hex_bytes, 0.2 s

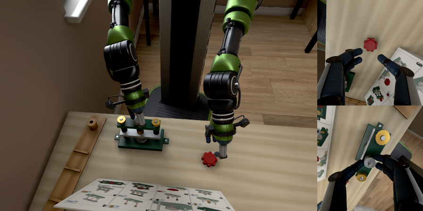R -84 642 420, 0 100 1, -41 -1 91, 24, tips 0 -22 145, 12 18 147, -12 19 147. L 170 682 334, 0 100 0, 18 0 -98, 35, tips 0 26 145, 12 -26 147, -12 -26 147. Base. Camera 1542, -2 80 59, 100 2 0

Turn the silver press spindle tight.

7F98067FB8057F536FBDA8007CC802800843802800830801800800800800800800B85800800800800800800800800800800800800
